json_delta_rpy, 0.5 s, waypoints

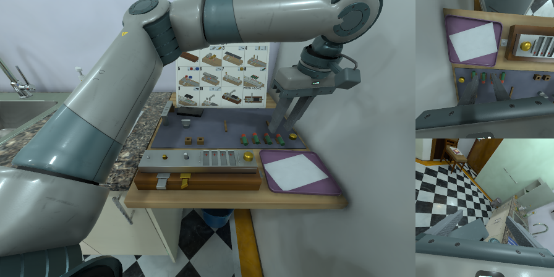R -145 -3 442, -37 78 -51, 60 61 52, 128. L 556 -19 94, 17 11 -98, -56 83 0, 38. Base. Head 22 39. Camera 133 32 350, 72 30 -63, 38 -92 0

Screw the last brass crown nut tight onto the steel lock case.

{"right": {"position": {"x": 0.0, "y": 0.0, "z": 0.1}}, "left": {"position": {"x": 51.7, "y": -27.4, "z": -0.4}, "rotation": {"roll": -0.2, "pitch": -0.7, "yaw": 44.5}}, "base": {"forward": -0.1, "left": 0.2, "turn_left": 0.0}}
